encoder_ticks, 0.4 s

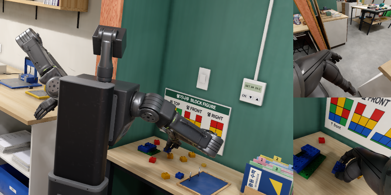R joints 36 57 -58 111 27 -55 86, 526 -216 59, 12 35 -93, 94 -33 0, 26, tips 12 20 104, 19 58 105, 5 58 105, -8 35 48, -18 34 43. L joints -24 130 -4 144 -99 81 51, 289 414 196, 42 40 -82, 85 -48 21, 81, tips 13 10 103, 18 -89 104, 3 -89 105, -11 -90 102, -24 -88 86. Torso joints 703. Base. Camera -1241 -542 790, 93 26 -25, 29 -95 12
2457,2691,1386,3311,2351,1418,3027,26,12,20,104,19,58,105,5,58,105,-8,35,48,-18,34,43,1778,3527,2001,3686,920,2967,2630,81,13,10,103,18,-89,104,3,-89,105,-11,-90,102,-24,-88,86,703,0,0,2048

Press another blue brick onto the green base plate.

2514,2532,1355,3250,2299,1322,3046,11,16,48,93,18,42,100,4,45,100,-8,35,48,-18,35,43,1777,3527,2000,3687,918,2966,2631,81,13,10,103,18,-89,104,3,-89,105,-11,-90,102,-24,-88,86,704,0,0,2048
